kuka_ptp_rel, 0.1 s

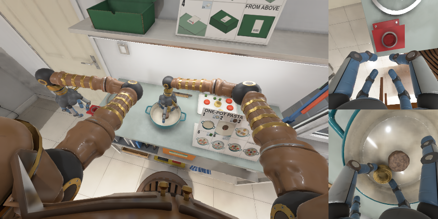R joints 12 76 -104 81 78 -74 -12, 677 74 39, 0 0 -100, 10 100 0, 55, tips 0 -37 179, 132 0 169, 0 37 179, -132 0 168. L joints -6 67 86 108 -69 -101 21, 475 649 170, 0 0 -100, 50 -87 0, 54, tips 0 37 179, 36 0 179, 0 -36 179, -36 0 179. Torso joints 444. Base. Camera 111 14 818, 58 9 -81, 15 -99 0

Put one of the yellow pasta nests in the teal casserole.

R: GRIP(59.3)
R: SET_thumb({thumb_x 0.0, thumb_y -1.1, thumb_z 0.1})
L: GRIP(54.2)
